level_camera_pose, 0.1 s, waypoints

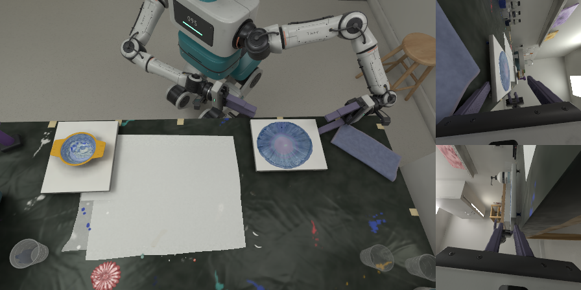R 189 774 503, 87 -4 -48, 10 99 9, 30. L 442 743 439, -91 15 -39, -14 -99 -6, 106. Camera 809, 7 90 42, 100 -7 0
R547693376587496452510599509030 L611686360409515461486401494106

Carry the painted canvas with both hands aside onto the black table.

R547693376587497452509599509030 L611686360409515460486401494106
